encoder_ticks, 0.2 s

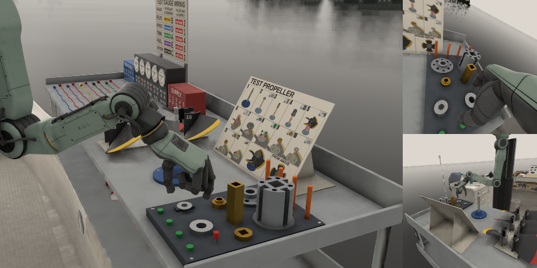R joints 52 0 118 13 -83 0, 422 -319 989, 11 16 -98, 70 -72 -4, 46, tips 20 11 149, 19 100 150, 8 53 90, -13 49 80. Torso joints 786. Base. Camera -53 -1146 1466, 49 80 -33, 85 -52 1
2645,2043,3386,2194,1101,2043,46,20,11,149,19,100,150,8,53,90,-13,49,80,786,0,0,2048

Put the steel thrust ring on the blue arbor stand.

2678,2070,3318,2208,1161,2044,46,20,11,149,19,100,150,8,53,90,-13,49,80,786,0,0,2048
